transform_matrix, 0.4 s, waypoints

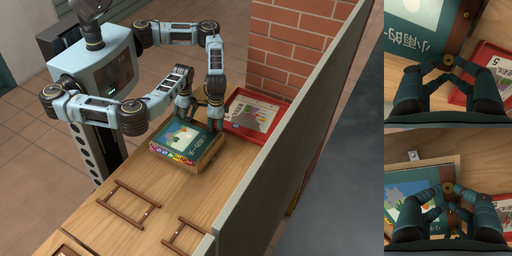R 337 126 91, 0 0 -100, 16 99 0, 16, tips 19 -16 130, 19 16 131, -19 7 127, -19 -5 127. L 476 127 92, 0 0 -100, -30 95 0, 16, tips 18 17 131, 19 -16 131, -19 -5 128, -19 7 128. Base. Camera 901 -709 1048, -38 59 -71, 86 50 -5
right matrix: -0.987 0.163 -0.002 0.337 0.163 0.987 0.000 0.126 0.002 0.000 -1.000 0.091; gripper: 0.016; thumb: 0.019 -0.016 0.130; index: 0.019 0.016 0.131; middle: -0.019 0.007 0.127; ring: -0.019 -0.005 0.127
left matrix: -0.955 -0.298 0.002 0.476 -0.298 0.955 -0.003 0.127 -0.001 -0.004 -1.000 0.092; gripper: 0.016; thumb: 0.018 0.017 0.131; index: 0.019 -0.016 0.131; middle: -0.019 -0.005 0.128; ring: -0.019 0.007 0.128
base: 0.000 0.000 0.000

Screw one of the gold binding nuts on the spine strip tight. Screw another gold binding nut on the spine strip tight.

right matrix: -0.682 0.731 -0.004 0.329 0.731 0.682 -0.001 0.116 0.002 -0.003 -1.000 0.091; gripper: 0.002; thumb: 0.019 -0.011 0.129; index: 0.019 0.008 0.129; middle: -0.019 0.009 0.128; ring: -0.019 -0.007 0.128
left matrix: -0.938 0.347 -0.002 0.474 0.347 0.938 -0.006 0.115 0.000 -0.006 -1.000 0.092; gripper: 0.001; thumb: 0.018 0.011 0.130; index: 0.019 -0.007 0.128; middle: -0.019 -0.005 0.129; ring: -0.019 0.007 0.129
